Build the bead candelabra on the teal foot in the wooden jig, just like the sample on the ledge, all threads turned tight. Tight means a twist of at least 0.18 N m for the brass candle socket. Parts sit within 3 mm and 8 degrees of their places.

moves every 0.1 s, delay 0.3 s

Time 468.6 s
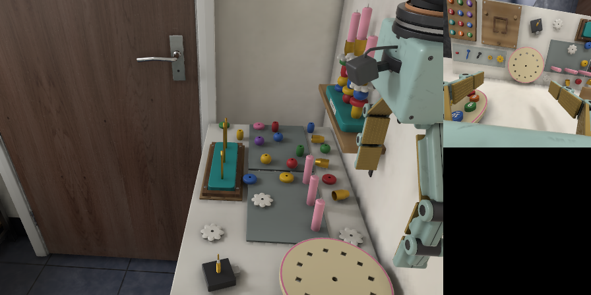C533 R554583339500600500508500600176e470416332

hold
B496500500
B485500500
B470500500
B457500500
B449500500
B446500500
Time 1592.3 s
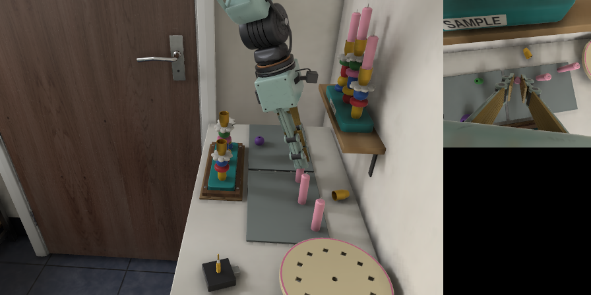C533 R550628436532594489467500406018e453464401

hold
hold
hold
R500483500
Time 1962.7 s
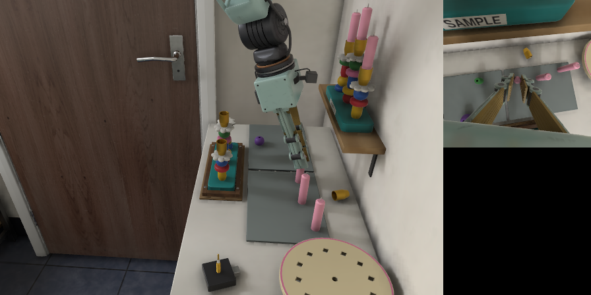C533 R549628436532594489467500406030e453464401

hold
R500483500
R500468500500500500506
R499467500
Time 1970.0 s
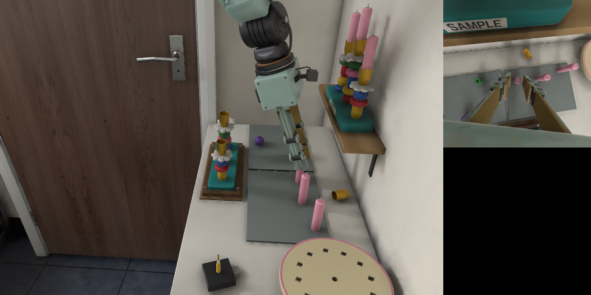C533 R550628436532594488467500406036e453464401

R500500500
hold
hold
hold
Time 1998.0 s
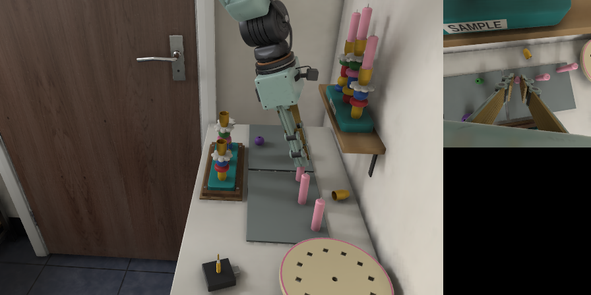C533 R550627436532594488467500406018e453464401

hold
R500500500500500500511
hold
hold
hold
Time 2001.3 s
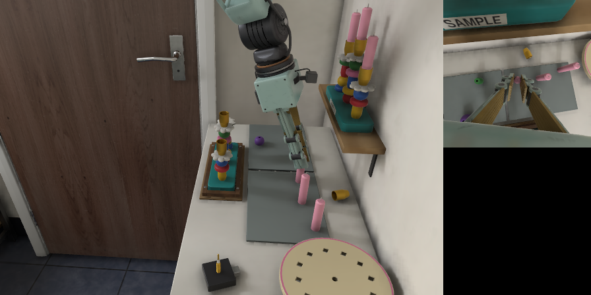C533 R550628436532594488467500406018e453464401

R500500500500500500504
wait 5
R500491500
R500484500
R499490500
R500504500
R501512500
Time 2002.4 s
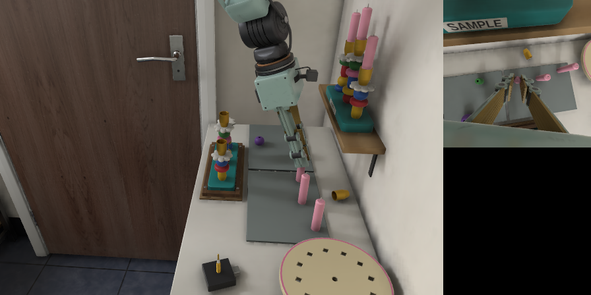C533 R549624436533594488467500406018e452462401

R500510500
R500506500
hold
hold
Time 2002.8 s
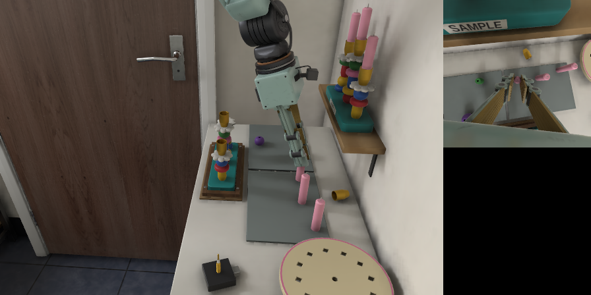C533 R550627436532594488467500406018e453464401

hold
R500501500500500500511
hold
hold
hold
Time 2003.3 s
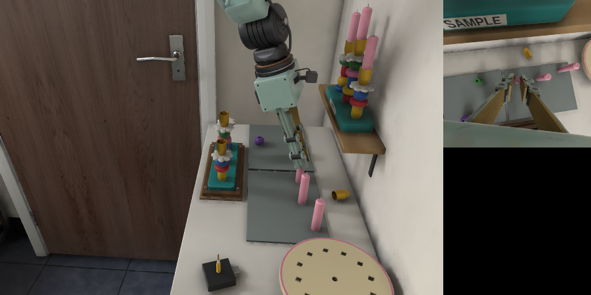C533 R550628436532594488467500406018e453464401

hold
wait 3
R500483500
R500467500500500500506
R499466500
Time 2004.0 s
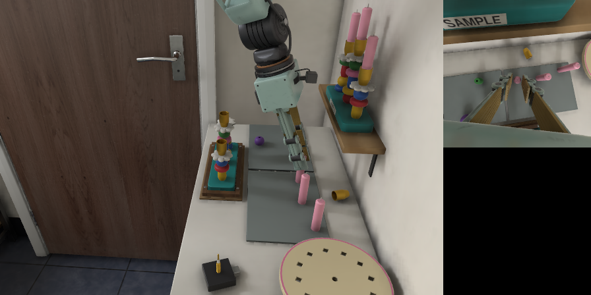C533 R550628436532594488467500406030e453464401

R500481500
R500494500
hold
hold
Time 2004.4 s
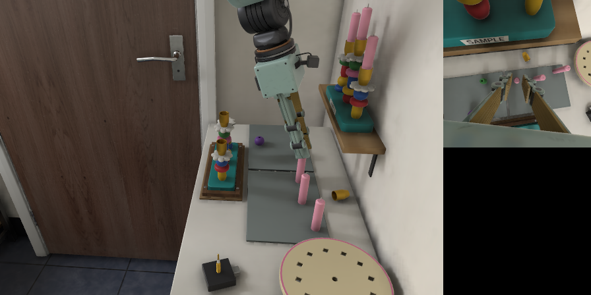C533 R549617436533594489467500406036e449457399

hold
hold
hold
R501515500
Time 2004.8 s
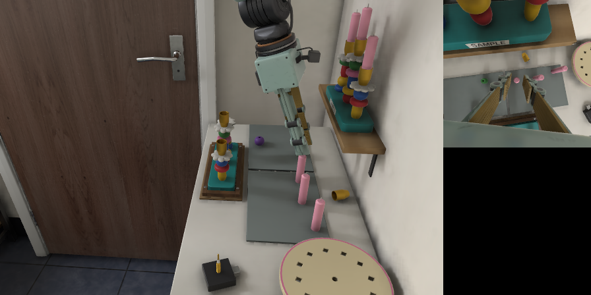C533 R549616436532594488467500406036e449457399

R501529500
R501533500
R499522499
R500510500
hold
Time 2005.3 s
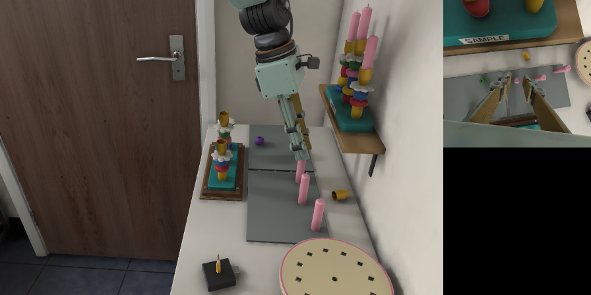C533 R550624436532594488467499406036e452462401

hold
R499499500500500500478
hold
hold
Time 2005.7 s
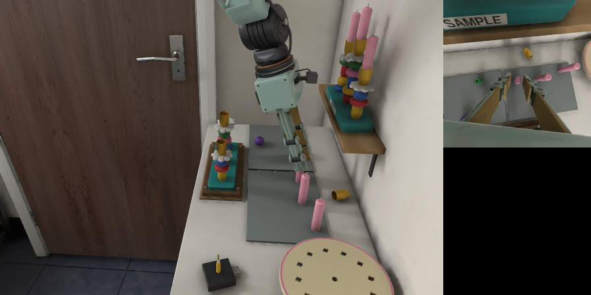C533 R550628436532594488467500406036e453464401

hold
hold
hold
R500491500500500500493
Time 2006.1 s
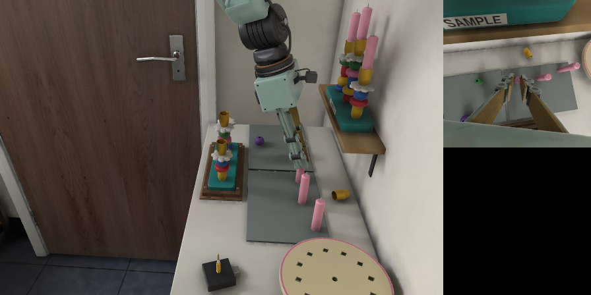C533 R549628436532594488467500406019e453464401

R500484500500500500504
R500490500
R501504501
R501512501
R500510500
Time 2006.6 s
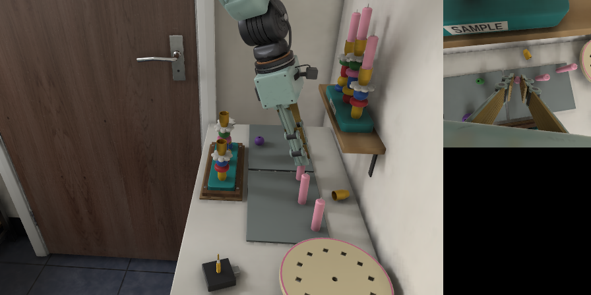C533 R549624436533594489467500406018e451461401

R500506500
hold
hold
hold
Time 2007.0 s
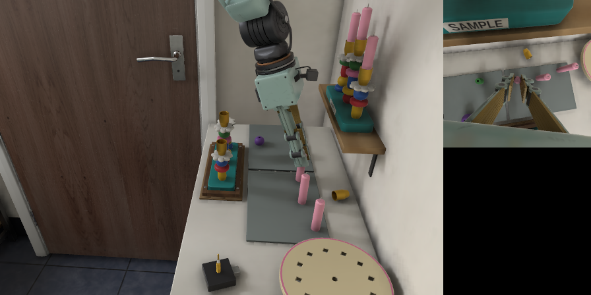C533 R550628436532594488467500406018e453464402

R500501500500500500511
hold
hold
hold
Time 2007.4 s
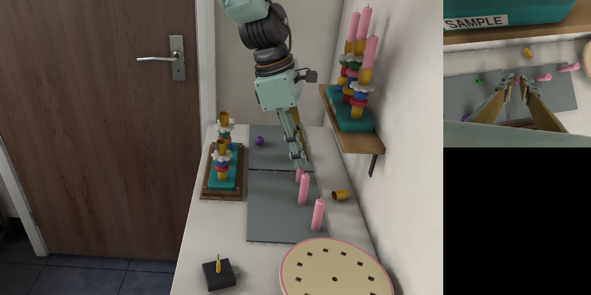C533 R550628436532594488467500406018e453464401

hold
hold
hold
R500483500
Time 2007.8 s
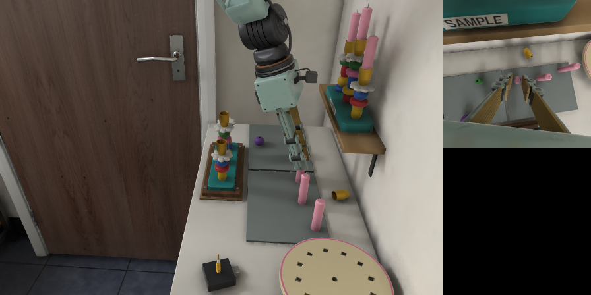C533 R550628436532594488467500406030e453464402

R500467499500500500506
R499466499
R500481500
R500494500
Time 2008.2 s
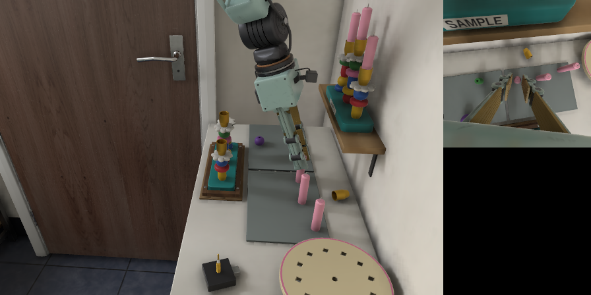C533 R550624436533594488467500406030e450460400

hold
hold
hold
hold
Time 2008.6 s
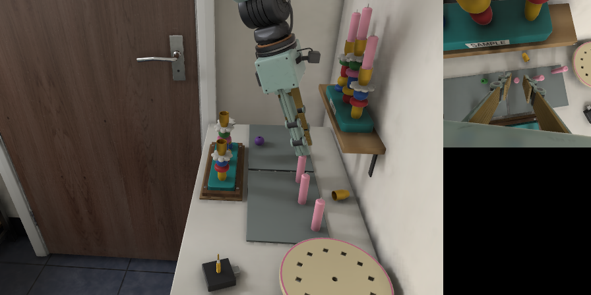C533 R549616436532594488467500406036e449456399

hold
R500515500
R500529500
R501533500
R500523500
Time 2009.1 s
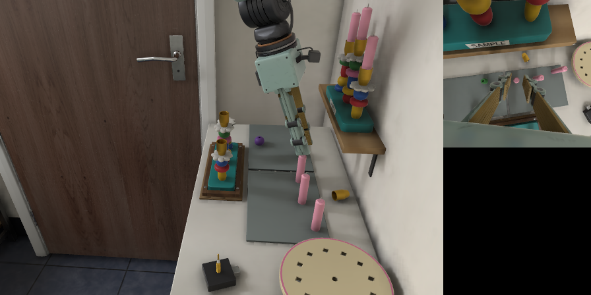C533 R550616436533594488467500406036e449458399

R500510500501500500500
hold
hold
R500500500500500500478
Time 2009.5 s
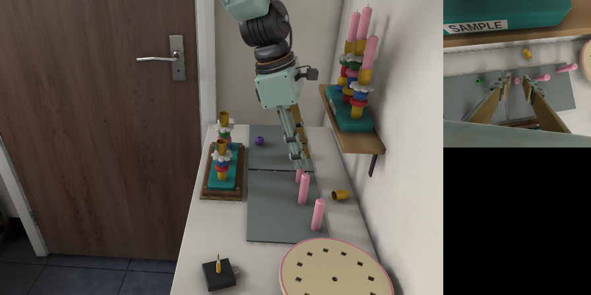C533 R550628436532594488467500406036e453464401

hold
R500500500
hold
hold
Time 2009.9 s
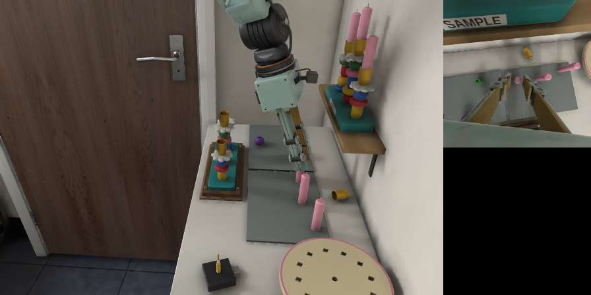C533 R550628436532594489467500406028e453464401

hold
R500500500500500500493
R500500500500500500504
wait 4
R500491500
R500484500
R499489500
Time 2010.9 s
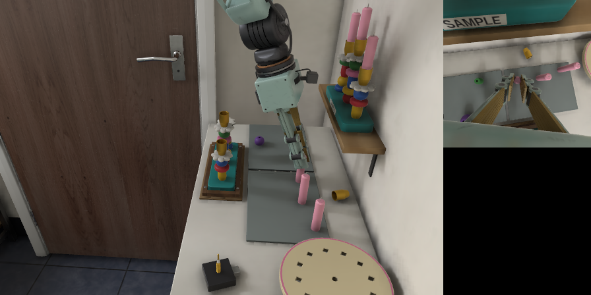C533 R550628436532594489467500406018e453464401

R500504500
R501512500
R500510500
R500506500
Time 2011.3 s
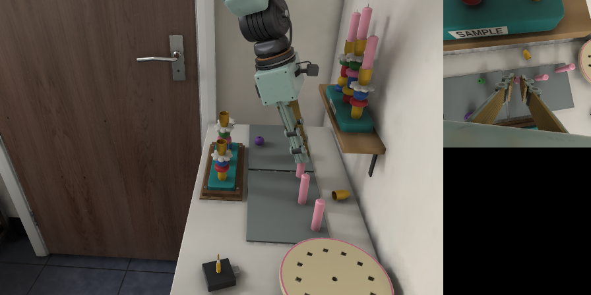C533 R549625436532594489467500406018e452462401

hold
hold
hold
R500500500500500500511
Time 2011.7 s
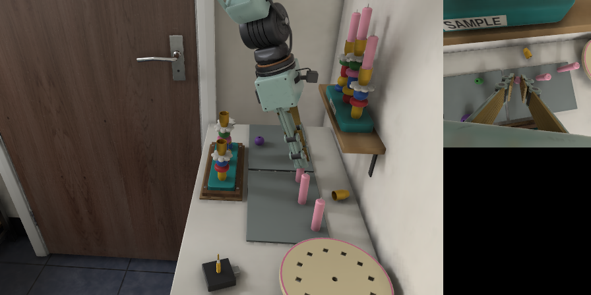C533 R550628436532594489467500406018e453464401

hold
hold
hold
hold
hold
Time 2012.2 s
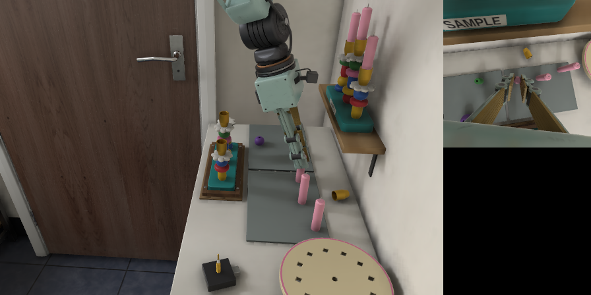C533 R550628436532594489467500406030e453464401

hold
hold
hold
hold
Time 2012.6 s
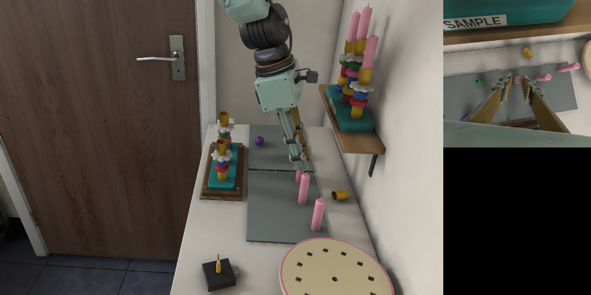C533 R550628436532594489467500406030e453464401

hold
R500483500
R499468500500500500506
R499467500
R500481500
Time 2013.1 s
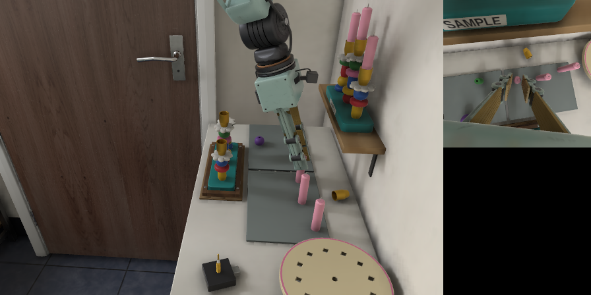C533 R550626436532594488467500406030e452462401

R500493500
R500496500
hold
hold
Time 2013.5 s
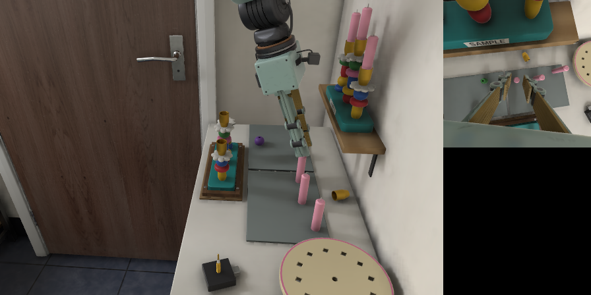C533 R549616436532594489467500406036e449456399

hold
hold
R500516500
R501530500
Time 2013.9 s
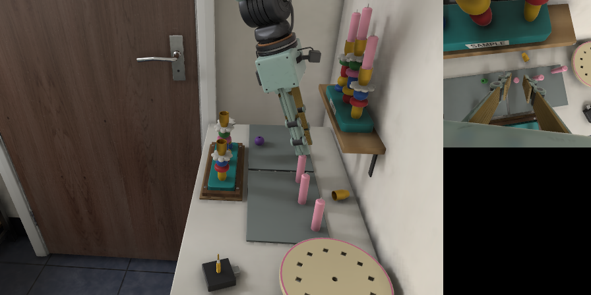C533 R549616436532594489467500406036e449456399

R501533500
R500522500
R500510500
hold
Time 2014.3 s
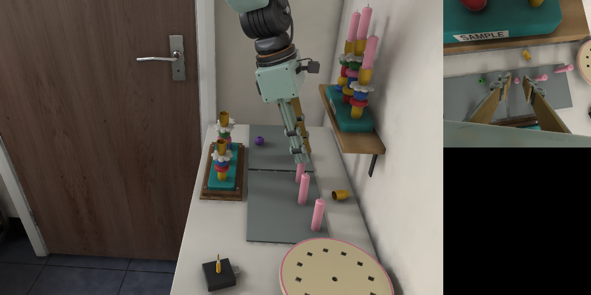C533 R550626436532594488466499406036e452463401

hold
R499499500500500500478
hold
R500500500
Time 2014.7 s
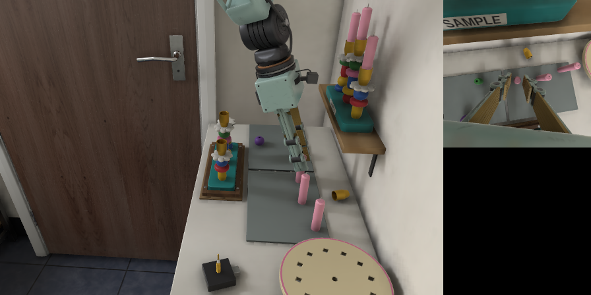C533 R550628436532594489467500406036e453464401

hold
hold
hold
hold
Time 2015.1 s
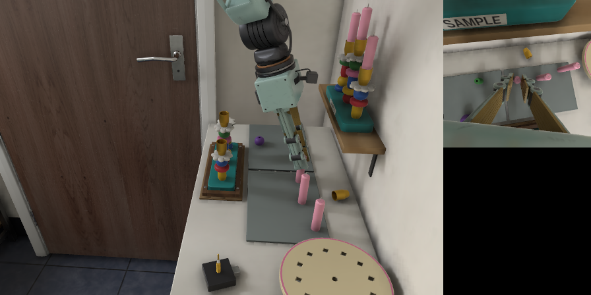C533 R550628436532594488467500406019e453464401

R500500500500500500493
R500500500500500500504
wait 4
R500491500
R500484500
R499490500
R500504500
R501512500
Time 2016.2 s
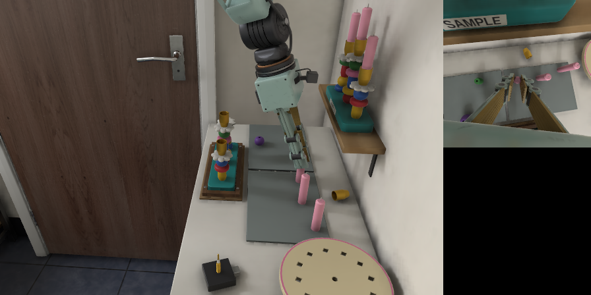C533 R550624436532594488467500406018e452462401

R500510500
hold
R500502500
hold
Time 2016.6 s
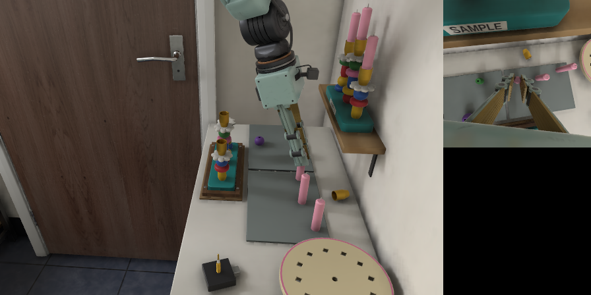C533 R550627436532594488467499406018e453464401

hold
R500500500500500500511
hold
hold
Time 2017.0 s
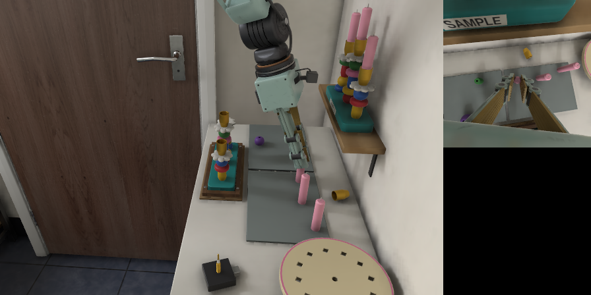C533 R550628436532594488467500406018e453464401

hold
hold
hold
R500483500
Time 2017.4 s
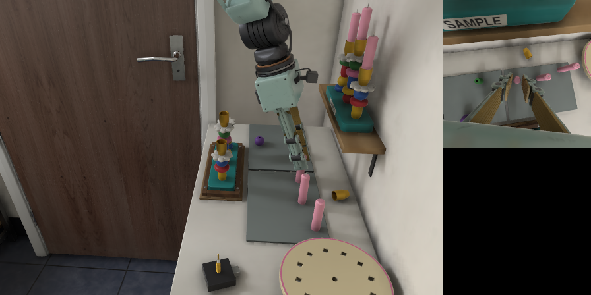C533 R550628436532594488467500406030e453464401

R499468500500500500506
R499467500
R500481500
R500493500
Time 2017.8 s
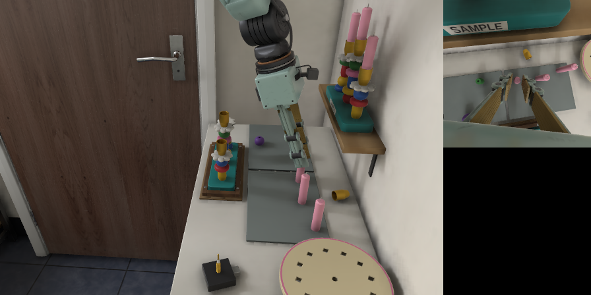C533 R549621436532594489467500406030e451460400

hold
hold
hold
hold
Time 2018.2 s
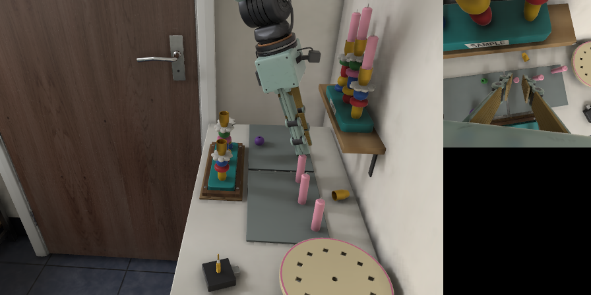C533 R549616436532594489467500406036e449456399

hold
R501516500
R501530500
R501533500
R500522500
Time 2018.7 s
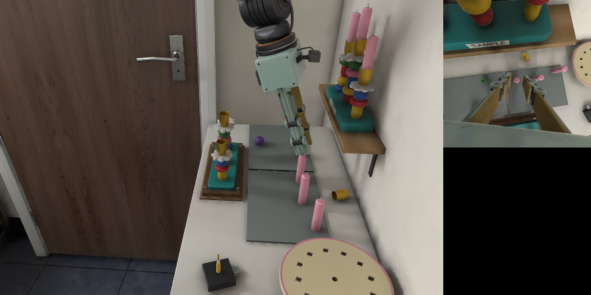C533 R549617436532594488467500406036e450458399

R500510500
hold
hold
R500499500501500500478
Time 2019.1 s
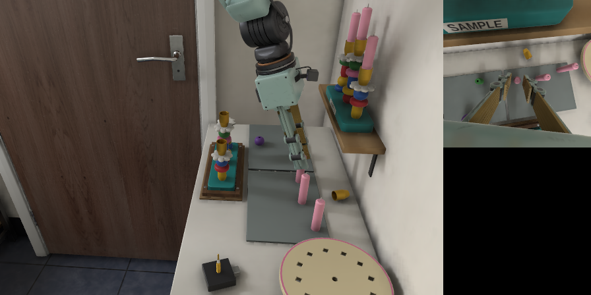C533 R550628436532594488467499406036e453464401

hold
R500500500500500500500
hold
hold
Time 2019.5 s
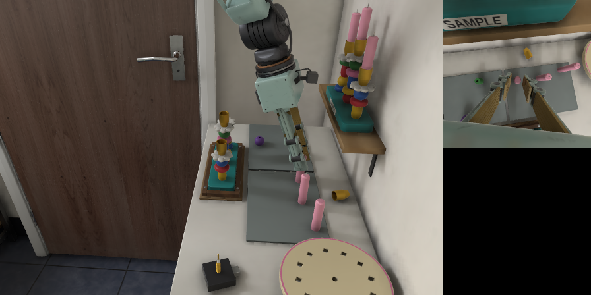C533 R550628436532594489467500406024e453464401

hold
R500500500500500500493
R500500500500500500504
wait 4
R500491500
R500484500
R499490499
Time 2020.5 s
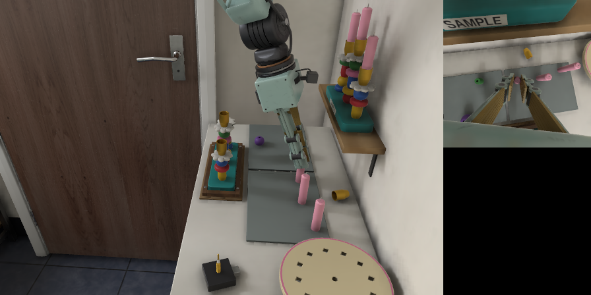C533 R550628436532594489467500406018e453464401

R500504499
R500512500
R500510500
R500506500
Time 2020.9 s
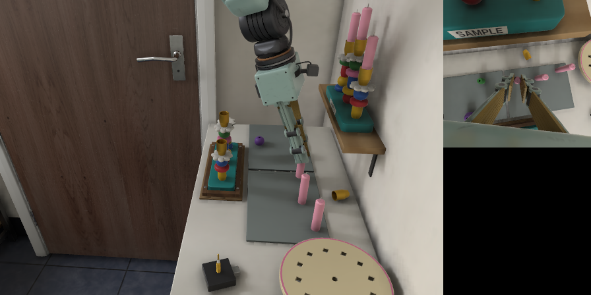C533 R550625436532594489467500406018e452462400

R500503500
hold
hold
R500500500500500500511
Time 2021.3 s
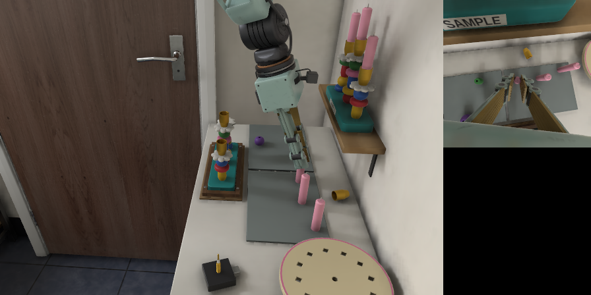C533 R550628436532594489467500406018e453464401

hold
hold
hold
hold
hold
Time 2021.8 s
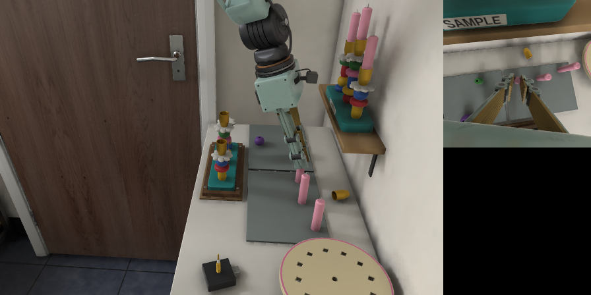C533 R550628436532594489467500406026e453464401

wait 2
R500483500
R500467500500500500506
R499466500
R500481500
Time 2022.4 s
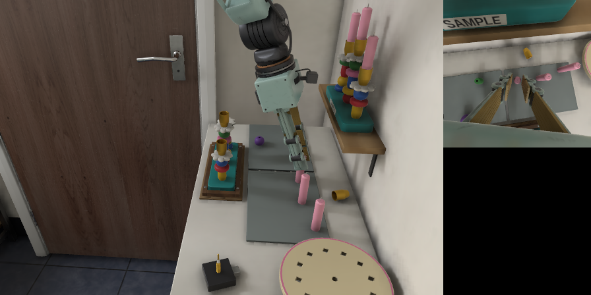C533 R550626436532594489467500406030e452462401

R500494500
hold
hold
R500500500
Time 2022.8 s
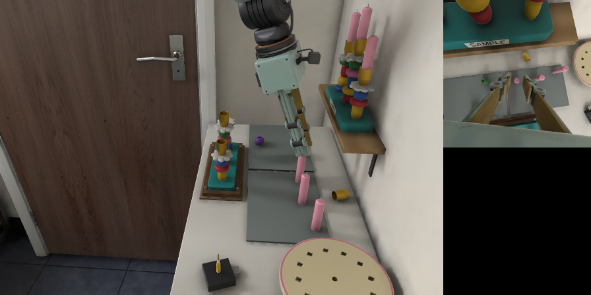C533 R549616436532594489467500406036e449456399

hold
hold
hold
R500516500
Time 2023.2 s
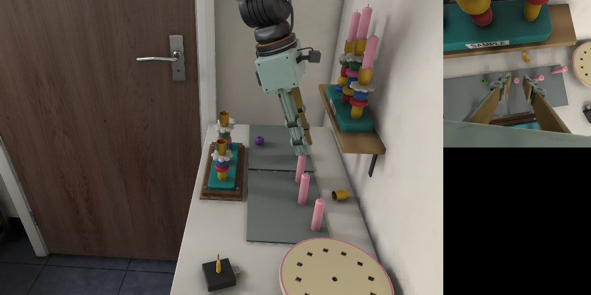C533 R549616436532594489467500406036e449456399

R500530500
R501533500
R500522500
R500510500
hold
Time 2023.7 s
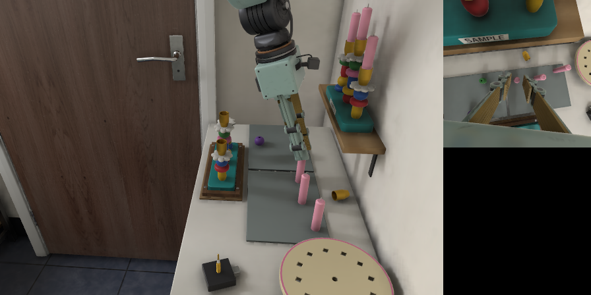C533 R550626436532594488467500406036e452462401

hold
R499499500500500500478
hold
R500500500
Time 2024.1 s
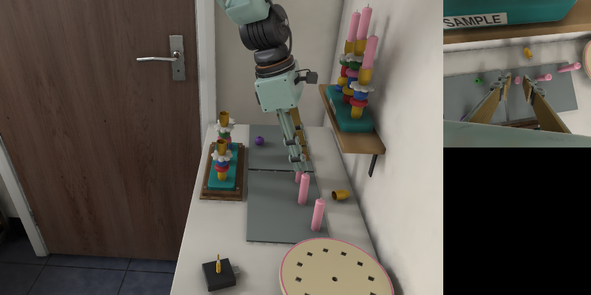C533 R550628436532594489467500406036e453464401

hold
hold
hold
R500501500500500500493
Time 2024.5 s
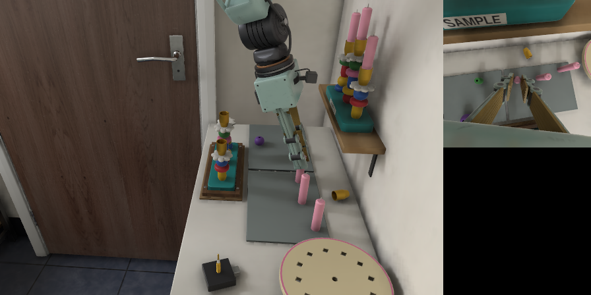C533 R549628436532594489467500406019e453464401

R500501500500500500504
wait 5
R500491500
R500485500
R500490500
R501504500
R501511500
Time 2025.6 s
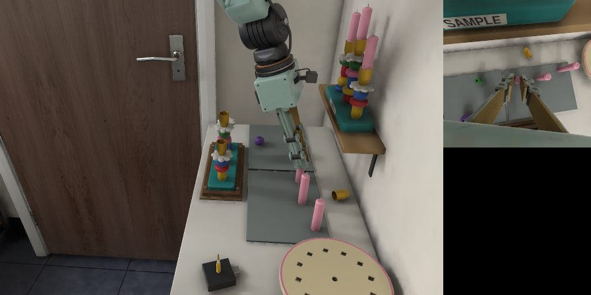C533 R550626436532594489467500406018e452462401

R500509500
R500506500
hold
hold
